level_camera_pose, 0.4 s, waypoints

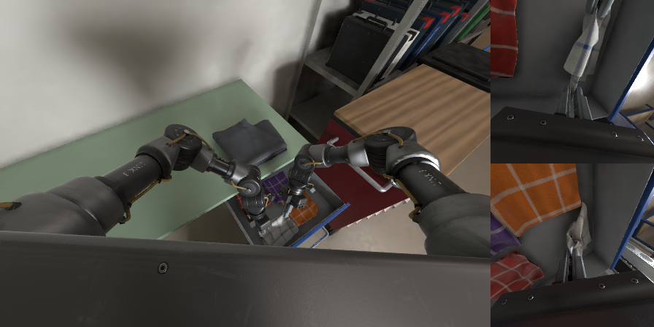R 176 758 213, -23 80 -55, 50 -39 -77, 3. L 69 760 146, 20 92 -34, 49 -39 -78, 9. Base. Head 3 58. Camera 1512, 0 85 53, 100 0 0
R544689303477580445550461423003 L517690286520592466549461422009 B500500500 E500500

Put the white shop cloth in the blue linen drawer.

R540696309477581446550462422001 L514697292519593467550462422004 E499500
